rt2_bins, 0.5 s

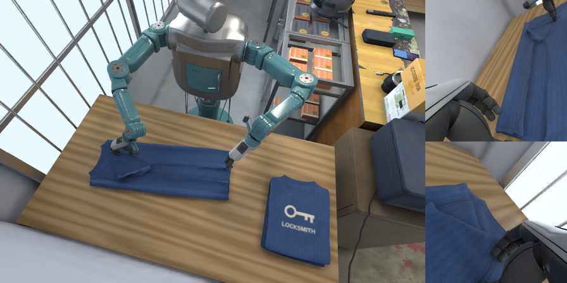R 640 -281 26, 0 0 -100, 26 -96 0, 44, tips 15 17 124, 21 76 125, 4 77 125. L 603 261 162, 0 0 -100, -82 58 0, 44, tips 15 -17 124, 21 -76 125, 4 -76 125. Base. Camera 1024 228 1045, -48 -8 -87, -24 97 4

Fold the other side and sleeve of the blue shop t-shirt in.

0 121 127 126 128 128 127 137 128 128 128 128 128 128 128 128 128 128 128 128 128 128 128 138 128 128 128 128 128 128 128 128 128 128 128 128
